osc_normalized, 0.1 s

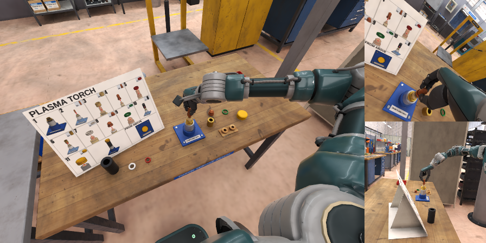R 501 -236 169, 1 1 -100, 100 -1 1, 9, tips 15 35 124, 24 60 125, 6 59 125, -10 43 56, -22 42 51. Base. Head -24 53. Camera 121 -35 659, 55 -24 -80, -40 -92 0

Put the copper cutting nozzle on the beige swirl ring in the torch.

[0.001, 0.002, -0.015, 0.000, 0.000, 0.000, 1.00, 0.000, 0.000, 0.000, 0.000, 0.000, 0.000, 0.000, 0.000, 0.000, 0.000, 0.000, 0.000, 0.000, 0.000, 0.000, 0.000, 0.000, 0.000, 0.000, 0.000]
